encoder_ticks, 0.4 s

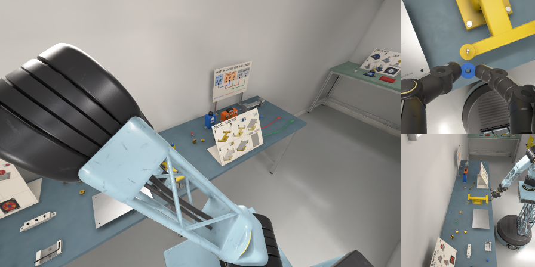R joints -64 31 -37 143 6 -7 133, 512 167 149, 42 -10 -90, -25 -97 -1, 16, tips 0 -21 175, 30 105 172, 0 18 177, -30 95 176. Torso joints 631. Base. Camera 17 171 928, 67 -30 -68, -40 -92 0
1324,2401,1627,3677,2114,1968,3556,16,0,-21,175,30,105,172,0,18,177,-30,95,176,631,0,0,2048

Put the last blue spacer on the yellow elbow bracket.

1331,2407,1628,3669,2110,1971,3555,1,0,-19,175,30,113,167,0,13,176,-30,103,172,631,0,0,2048
